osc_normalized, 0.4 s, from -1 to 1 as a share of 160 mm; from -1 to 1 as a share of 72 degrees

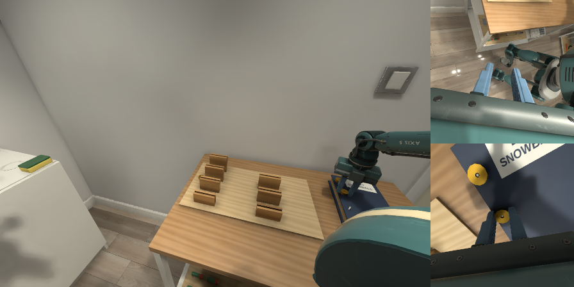R 260 -665 837, 0 0 -100, -89 -45 0, 23. L 399 208 1132, -6 -56 -83, -91 -32 27, 32. Base. Head -28 30. Camera 109 -43 1282, 76 -41 -50, -48 -88 0

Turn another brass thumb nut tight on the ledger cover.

[0.000, 0.000, 0.000, -0.003, -0.003, -0.679, 1.00, 0.000, 0.000, 0.000, 0.000, 0.000, 0.000, 0.41, 0.000, 0.000, 0.000, 0.000, 0.000]
